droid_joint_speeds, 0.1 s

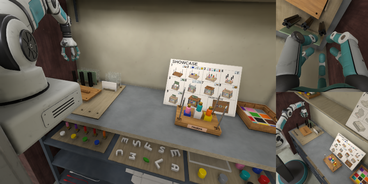R joints -30 63 43 0 74 -30, 695 370 232, 0 0 -100, 50 86 0, 43, tips 0 -29 147, 28 -9 146, 17 24 147, -17 24 147, -28 -9 147. Torso joints 824. Base. Camera -138 -354 486, 87 19 -46, 25 -97 6

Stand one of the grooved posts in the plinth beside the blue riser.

[-0.01, 0.31, 0.00, 0.00, -0.30, 0.75, 0.73, 0.000, 0.000, 0.000, 0.000, 0.000, 0.000, 0.000, 0.000, 0.000, 0.000, 0.000, 0.000, 0.000, 0.000, 0.000, 0.000, 0.000, 0.000, 0.00]
